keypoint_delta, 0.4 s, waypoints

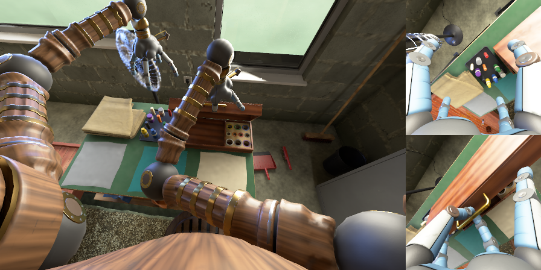R 57 550 505, 2 99 16, -11 16 -98, 0, tips 0 -9 178, 128 0 172, 0 4 175, -115 0 177. L -247 512 701, 0 100 0, 100 0 -7, 195, tips 0 110 179, 110 0 179, 0 -110 179, -110 0 179. Camera 1632, 0 85 53, 100 0 0

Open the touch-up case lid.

R505486548498504479498501479t500521486i502500499m500474480r500500500 L500500500501499500501499500
